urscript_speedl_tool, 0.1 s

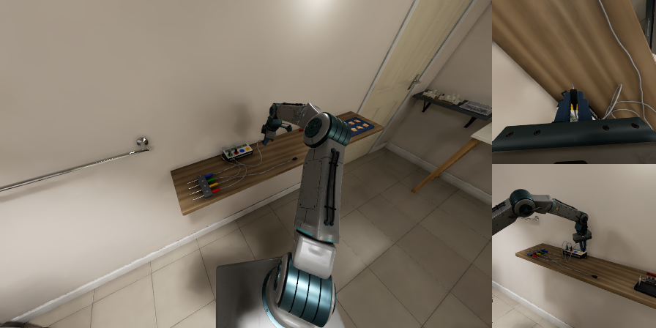R 110 573 763, -19 96 22, -10 20 -97, 11. Base. Camera 685, 0 70 71, 100 0 0

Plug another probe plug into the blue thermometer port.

speedl(in_tool([-0.188, 0.038, 0.076, -0.02, -0.91, 0.75]), a=5)
rq_move(255)
set_base([0.000, 0.000, 0.00])
